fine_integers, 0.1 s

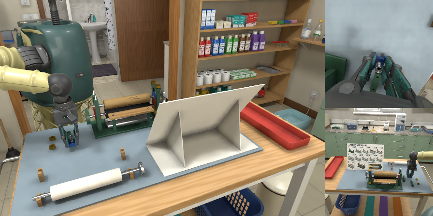R 650 -360 913, 0 0 -100, -49 -87 0, 24. Base. Camera 1389 -724 1439, -54 70 -46, 79 61 0
65050,-36023,91261,30382,-7887,35,2443,0,0,0

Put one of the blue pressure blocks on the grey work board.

65015,-35863,89618,30388,-7888,29,4161,2,0,3
